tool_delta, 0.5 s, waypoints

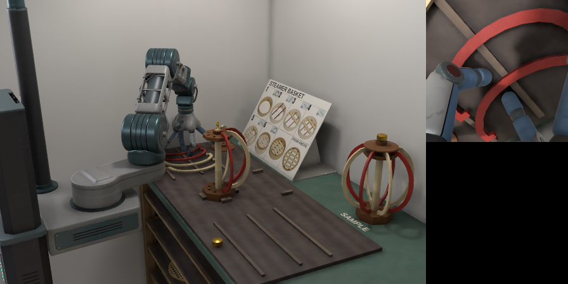R -114 723 1867, 0 100 -1, -49 0 87, 27, tips 0 -23 157, 124 0 138, 0 23 157, -124 0 138. Base. Camera 753, -1 35 94, 100 2 0

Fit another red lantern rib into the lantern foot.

R500500500500499499485t500509500i500500500m500492500r500500500 B500500500
